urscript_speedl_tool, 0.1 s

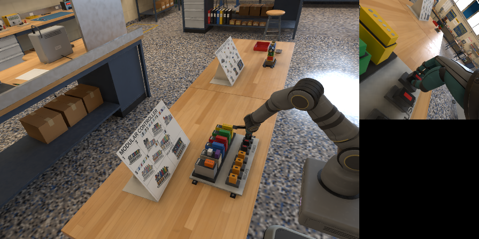R 317 832 935, 0 100 5, 40 -4 91, 11, tips 13 29 103, 19 52 104, 3 53 104. Base. Camera 889, -4 60 80, 100 7 0

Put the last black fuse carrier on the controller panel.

speedl(in_tool([0.001, 0.001, 0.009, 0.00, 0.00, 0.00]), a=5)
rq_move(255)
set_thumb([0.015, 0.015, -0.009])
set_index([0.000, 0.000, 0.000])
set_middle([0.004, 0.014, 0.012])
set_base([0.000, 0.000, 0.00])
